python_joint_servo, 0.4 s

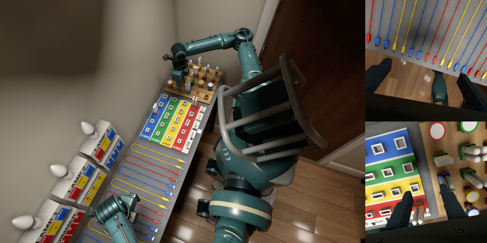R joints 98 75 -96 109 92 -90 39, 410 -377 151, 0 0 -100, -11 -99 0, 46. L joints -26 125 29 114 118 -76 37, 394 314 234, 0 0 -100, 0 -100 0, 110. Torso joints 419. Base. Camera 169 322 1045, 16 -46 -87, -96 -27 -4
right.servo_j([1.707, 1.315, -1.681, 1.895, 1.609, -1.576, 0.686])
right.gripper.move(0.046)
left.servo_j([-0.459, 2.190, 0.503, 1.983, 2.068, -1.327, 0.644])
left.gripper.move(0.110)
torso.move(0.419)
base.move(0.000, 0.000, 0.000)

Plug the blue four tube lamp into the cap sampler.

right.servo_j([1.678, 1.454, -1.681, 1.927, 1.579, -1.561, 0.579])
